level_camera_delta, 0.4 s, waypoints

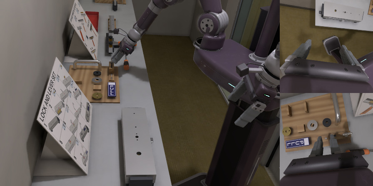R -71 766 1438, -55 83 -5, -9 0 100, 26. L 325 498 686, -33 93 13, 3 -13 99, 94. Base. Camera 879, 5 56 83, 100 -8 0

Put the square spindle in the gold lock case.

R498503535500499505500 L500500500500500500500 B500500500
